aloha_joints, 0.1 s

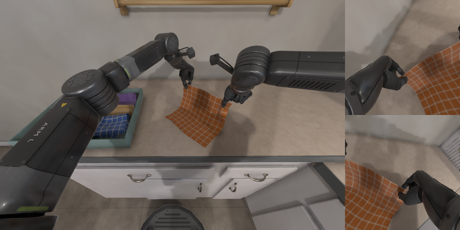R joints 127 47 -112 116 77 -88 115, 474 -222 130, 9 16 -98, 71 -70 -5, 0, tips 15 41 123, 16 54 124, 7 45 63, -10 43 56, -22 42 51. L joints 100 0 -81 41 97 -68 -2, 619 -75 132, -13 -6 -99, -71 71 5, 0, tips 17 -40 123, 17 -54 124, 7 -45 63, -10 -43 56, -22 -42 51. Torso joints 305. Base. Head 0 42. Camera 93 -3 435, 72 0 -69, 0 -100 0
[1.742, 0.003, -1.414, 0.717, 1.700, -1.185, -0.027, 0.00, 0.017, -0.040, 0.123, 0.017, -0.054, 0.124, 0.007, -0.045, 0.063, -0.010, -0.043, 0.056, -0.022, -0.042, 0.051, 2.212, 0.815, -1.958, 2.028, 1.348, -1.530, 2.002, 0.00, 0.015, 0.041, 0.123, 0.016, 0.054, 0.124, 0.007, 0.045, 0.063, -0.010, 0.043, 0.056, -0.022, 0.042, 0.051, 0.305, 0.000, 0.000, 0.000, 0.001, 0.733]

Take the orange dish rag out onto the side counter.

[1.719, 0.135, -1.443, 0.954, 1.681, -1.070, 0.072, 0.00, 0.017, -0.053, 0.118, 0.019, -0.043, 0.119, 0.007, -0.045, 0.063, -0.011, -0.042, 0.056, -0.021, -0.041, 0.052, 2.225, 0.783, -1.984, 2.101, 1.290, -1.557, 2.095, 0.00, 0.016, 0.053, 0.118, 0.019, 0.042, 0.119, 0.007, 0.045, 0.063, -0.011, 0.042, 0.057, -0.021, 0.042, 0.051, 0.305, 0.000, 0.000, 0.000, 0.001, 0.733]
